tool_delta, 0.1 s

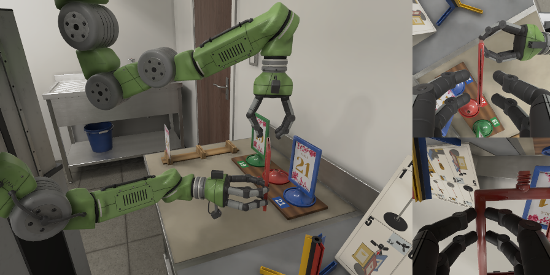R 138 398 553, 98 -1 -19, 20 10 98, 8, tips 18 -12 146, 18 11 146, -18 12 146, -18 -12 146. L 157 252 617, -2 100 -10, -98 0 20, 30, tips 18 23 146, 18 -23 146, -18 -23 147, -18 23 146. Base. Camera 541, -1 40 92, 100 2 0

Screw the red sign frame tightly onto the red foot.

R500500500500500500492t500522488i500469482m500470483r500529485 L499500511500501500492t500496500i500504500m500505500r500496500 B500500500
